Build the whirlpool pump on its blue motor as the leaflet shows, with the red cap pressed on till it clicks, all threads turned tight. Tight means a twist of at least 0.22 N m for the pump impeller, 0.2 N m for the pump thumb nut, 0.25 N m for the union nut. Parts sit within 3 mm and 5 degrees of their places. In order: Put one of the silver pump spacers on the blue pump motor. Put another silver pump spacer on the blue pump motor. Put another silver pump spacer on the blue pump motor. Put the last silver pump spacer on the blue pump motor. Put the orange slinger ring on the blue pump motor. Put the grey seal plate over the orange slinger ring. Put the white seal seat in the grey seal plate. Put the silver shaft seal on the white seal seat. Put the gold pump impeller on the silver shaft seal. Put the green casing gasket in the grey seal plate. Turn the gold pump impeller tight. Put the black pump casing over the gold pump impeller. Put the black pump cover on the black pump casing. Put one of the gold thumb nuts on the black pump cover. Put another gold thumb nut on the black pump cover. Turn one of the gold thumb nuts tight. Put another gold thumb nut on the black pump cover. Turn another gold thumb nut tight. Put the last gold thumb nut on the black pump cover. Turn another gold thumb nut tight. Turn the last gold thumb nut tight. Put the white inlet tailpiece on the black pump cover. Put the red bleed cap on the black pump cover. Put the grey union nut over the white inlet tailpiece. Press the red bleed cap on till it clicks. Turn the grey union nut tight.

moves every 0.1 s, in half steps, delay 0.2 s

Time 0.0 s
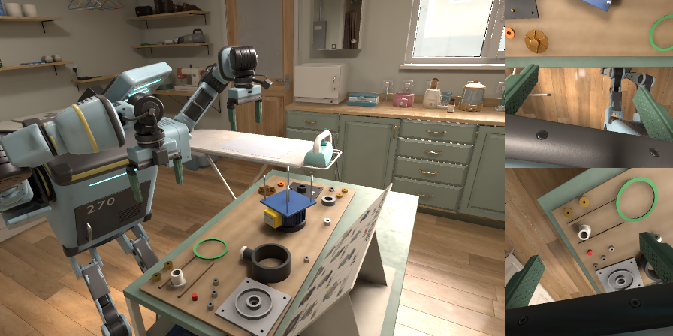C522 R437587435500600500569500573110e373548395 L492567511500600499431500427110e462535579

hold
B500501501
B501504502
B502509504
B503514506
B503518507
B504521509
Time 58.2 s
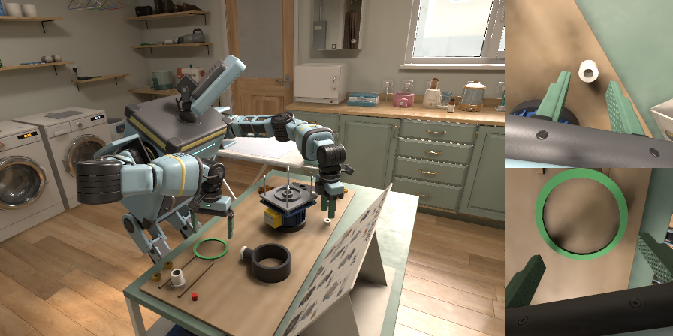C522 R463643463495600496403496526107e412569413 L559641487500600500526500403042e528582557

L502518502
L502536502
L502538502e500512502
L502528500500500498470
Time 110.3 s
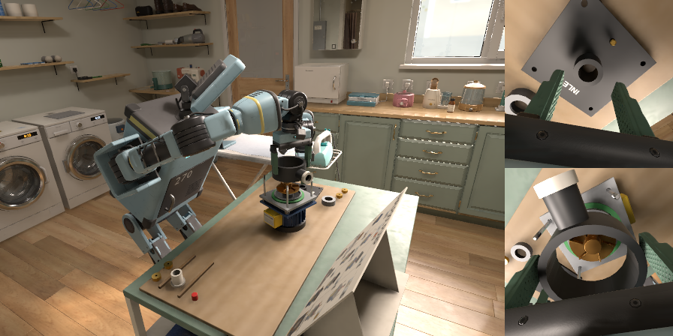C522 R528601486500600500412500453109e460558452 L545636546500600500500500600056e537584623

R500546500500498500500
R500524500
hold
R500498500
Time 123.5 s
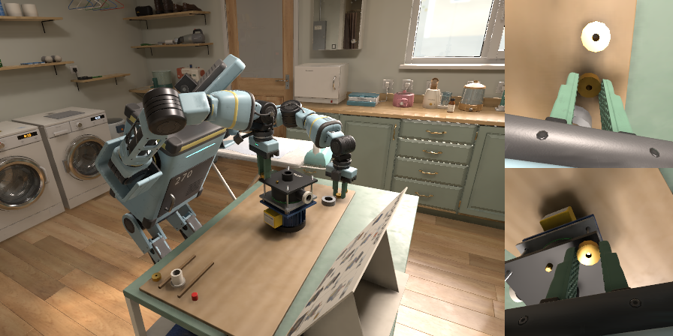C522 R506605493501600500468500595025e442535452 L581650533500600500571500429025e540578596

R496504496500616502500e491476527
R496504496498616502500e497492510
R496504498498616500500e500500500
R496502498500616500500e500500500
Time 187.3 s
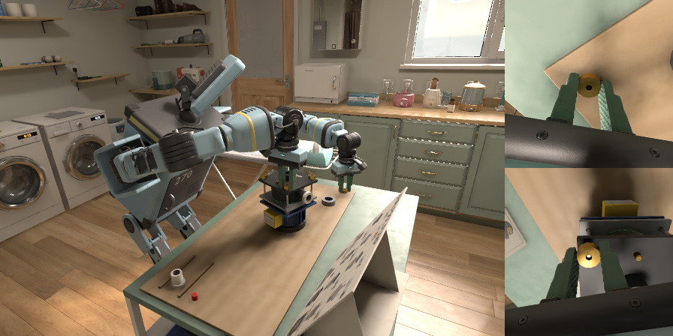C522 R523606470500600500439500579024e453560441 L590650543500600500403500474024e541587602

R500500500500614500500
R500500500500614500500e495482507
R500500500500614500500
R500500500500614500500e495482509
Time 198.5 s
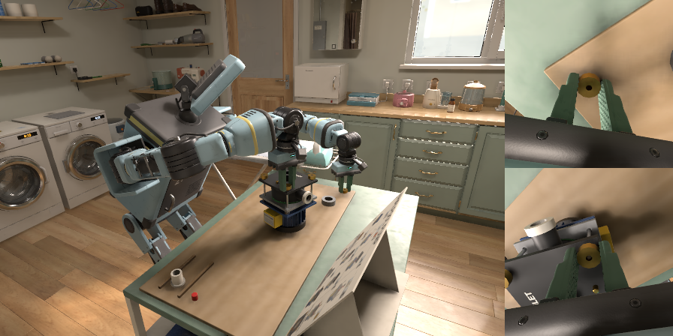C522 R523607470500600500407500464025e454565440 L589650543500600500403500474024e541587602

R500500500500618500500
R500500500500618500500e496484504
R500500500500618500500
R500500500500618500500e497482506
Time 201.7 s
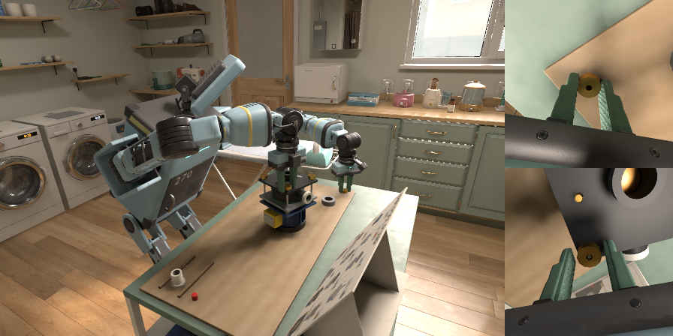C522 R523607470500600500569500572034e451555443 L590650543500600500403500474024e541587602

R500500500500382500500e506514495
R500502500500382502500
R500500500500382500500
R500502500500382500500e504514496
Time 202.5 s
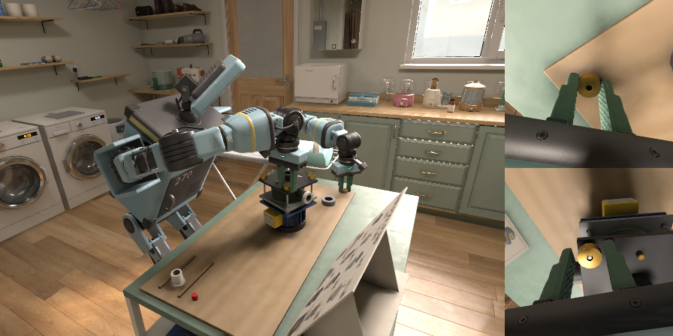C522 R523607470500600500414500550034e454564440 L589650543500600500403500474024e541587602

R500500500500382500500e502510498
R500500500500382500500
R500500500500382500500
R500500500500382500500e502510498
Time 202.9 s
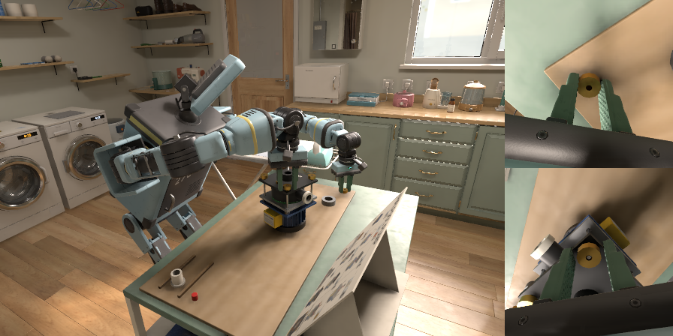C522 R523607470500600500407500464034e454566440 L589650543500600500403500474024e541587602

R500500500500382500500
R500500500500382500500e500508498
R500502500500390500477
R500498500500434500500
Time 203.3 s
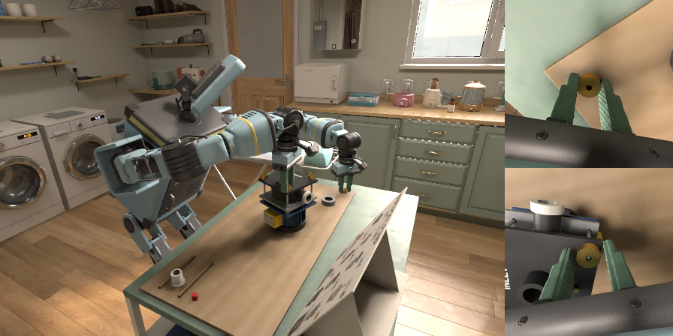C522 R523607470500600500470500405034e455568439 L589649543500600500403500474024e541587602

R500500500500486500500
R500500500500542500500
R500500500500586500500e494486501
R500500500500604500500
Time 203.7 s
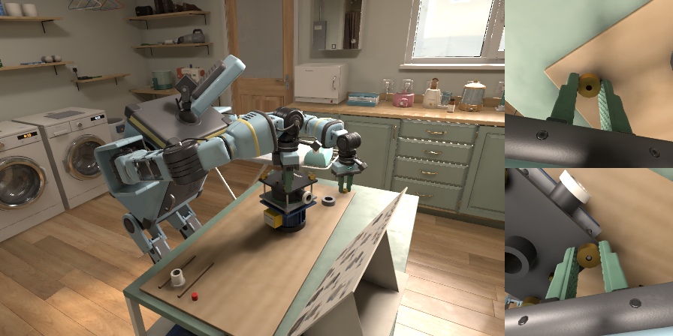C522 R523607470500600500504500400025e455569439 L589649543500600500403500474024e541587602

R500500500500606500500
R500500500500606500500e496492500
R500500500500608500500
R500500500500608500500e496486502
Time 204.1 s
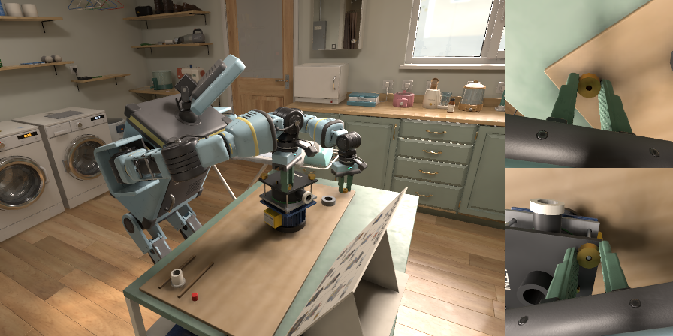C522 R523607470500600500433500426025e454567440 L590650543500600500403500474024e541587602

R500500500500606500500
R500500500500606500500
R500500500498606500500e494486503
R500500500498606500500
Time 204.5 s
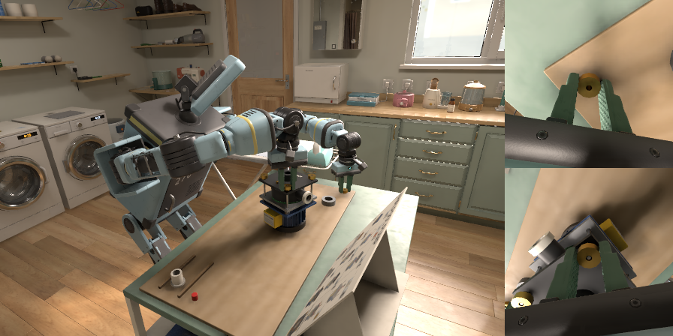C522 R523607470500600500400500498025e454565440 L589650543500600500403500474024e541587602

R500500500500606500500e496484504
R500500500500606500500
R500500500500606500500
R500500500500608500500e496484504
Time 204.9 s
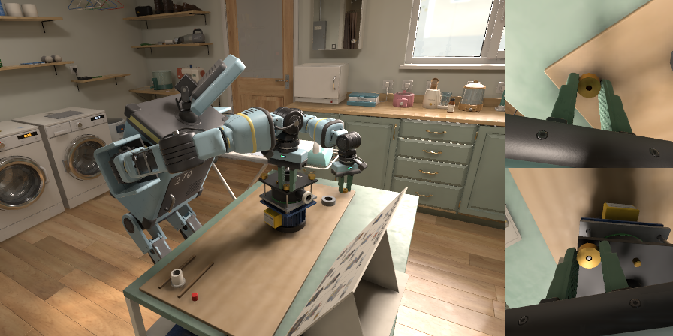C522 R523607470500600500430500571025e453561441 L589650543500600500403500474024e541587602

R500500500500608500500
R500500500500606500500e497482506
R500500500500600500500
R500500500498564500500
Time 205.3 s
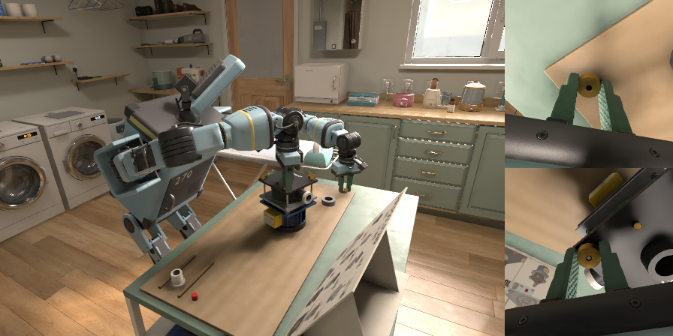C522 R523607470500600500503500600025e452558442 L589649543500600500403500474024e541587602

hold
R500500500500504500500
hold
hold
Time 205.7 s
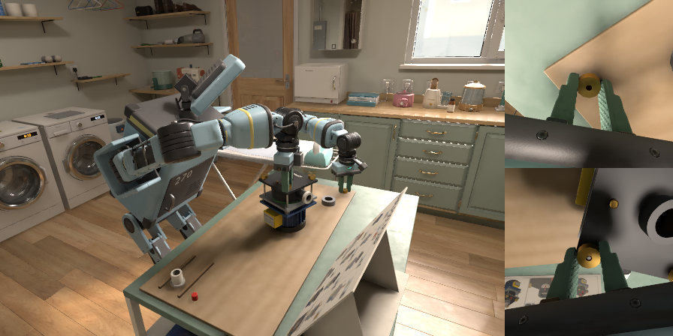C522 R523607470500600500540500592024e452557442 L590650543500600500403500474024e541587602

R500500498500544500500e496490504
R500500498500590500500
R500500498500606500500e495480509
R500500498500610500500
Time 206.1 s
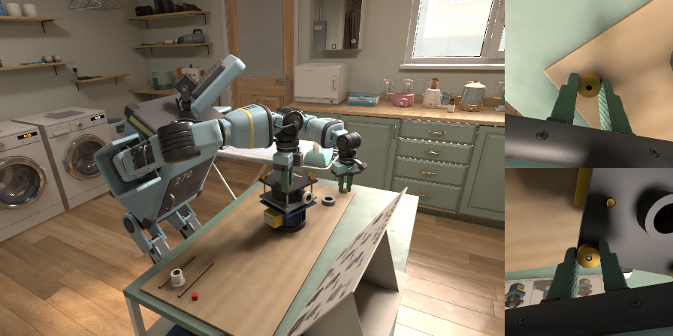C522 R523607470500600500560500580024e451555443 L589650543500600500403500474024e541587602

R500500498498612500500
R500500500498610500500e495478515
R500500500500610500500
R500500500500608500500e495478515
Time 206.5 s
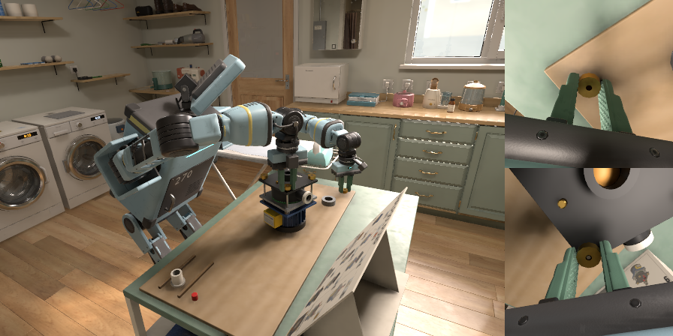C522 R523607470500600500599500511026e451551445 L590650543500600500403500474024e541587602

R500500500500608500500
R500500500500602500500
R500500500500564500500e497486512
hold
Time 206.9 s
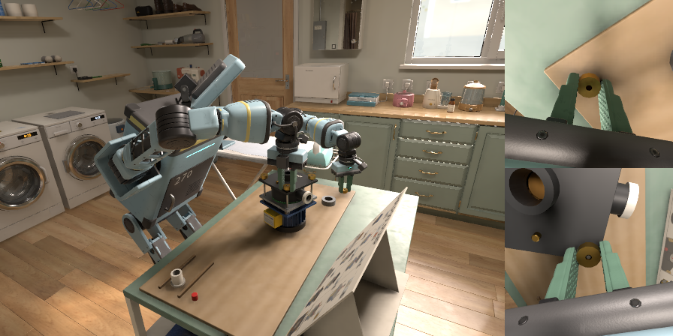C522 R523607470500600500577500436025e450547448 L589649543500600500403500474024e541587602

R502500500500504500500
hold
R502500500500494500511
R500500500500454500500
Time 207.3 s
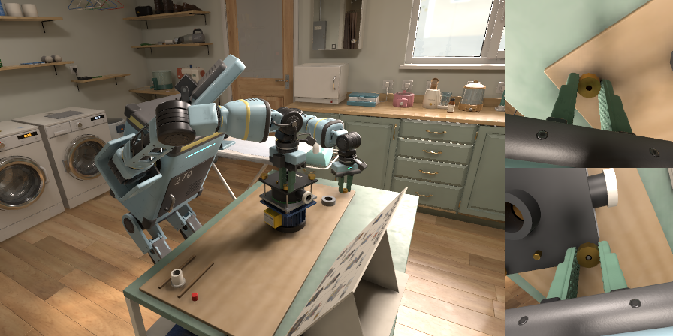C522 R523607470500600500563500423023e450546449 L589649543500600500403500474024e541587602

R500500500500412500500
R500500500500394500500e503518486
R500500500500390500500
R500500500500390500500
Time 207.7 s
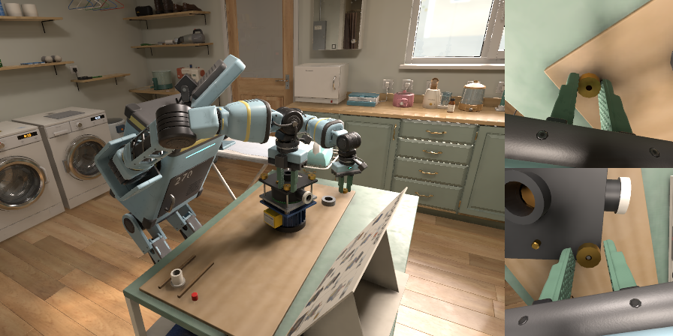C522 R523607470500600500591500457034e450549447 L590650543500600500403500474024e541587602

R500500500500392500500e503518490
R500500500500392500500
R500500500500390500500e505518491
R500502500500390502500
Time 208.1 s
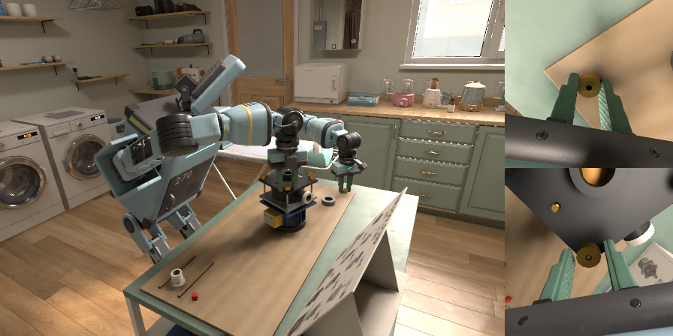C522 R523607470500600500592500539034e451554444 L590650543500600500403500474024e541587602

R500500500500390500500e505514493
R500500500500390500500
R500498500500390500500
R500502500500390502500e504516496
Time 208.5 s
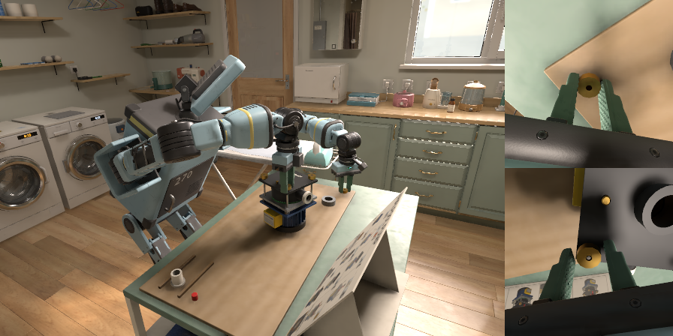C522 R523607470500600500533500594034e452557442 L590649543500600500403500474024e541587602

R500500500500390500500
R500500502500392500500
R500500500500392500500e504510498
R500500500500390500500
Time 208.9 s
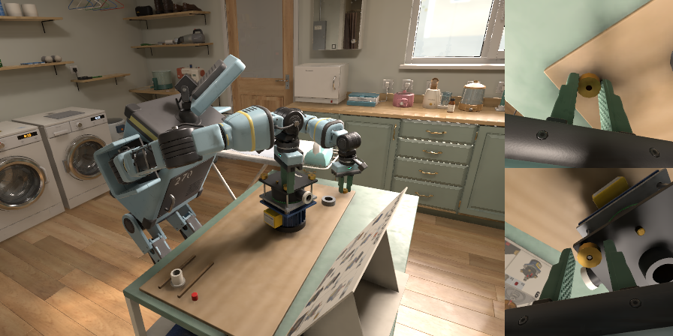C522 R523607470500600500452500588034e453562441 L589650543500600500403500474024e541587602

R500500500500390500500
R500502500500390500500e504516496
R500500500500398500477
R500498500500438500500
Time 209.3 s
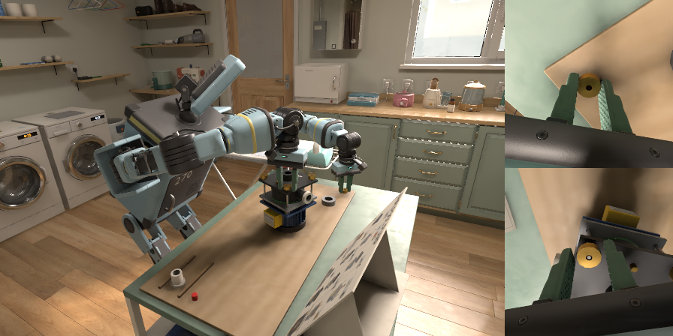C522 R523607470500600500403500523034e454565440 L589649543500600500403500474024e541587602

R500502500500486500500
R500500500500534500500e496488502
R500500500500570500500
R500500500500584500500
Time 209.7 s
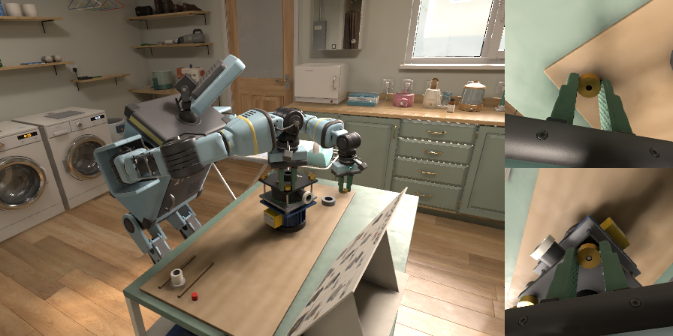C522 R523607470500600500400500490025e454565440 L589650543500600500403500474024e541587602

R500500502500586500500
R500500500500588500500e498486504
R500500500500588500500
R500500500500588500500
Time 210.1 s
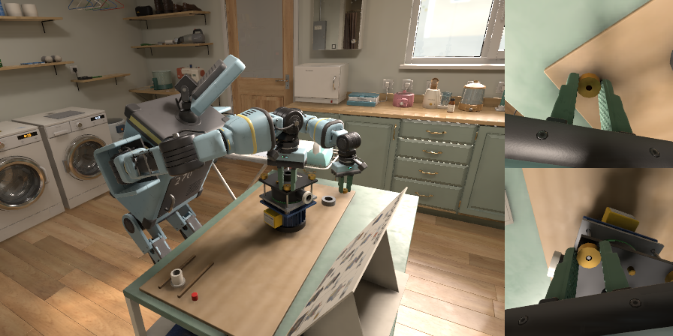C522 R523607470500600500413500550026e453563440 L589650543500600500403500474024e541587602

R500500500500580500500e496486504
R500500500500550500500
hold
hold
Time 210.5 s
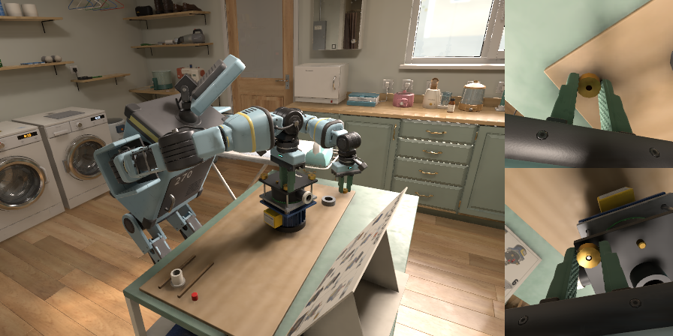C522 R523607470500600500456500590025e453560441 L590650543500600500403500474024e541587602

R500500500500502500500
R500500500500510500500
R500500500500542500500
R500500500500578500500
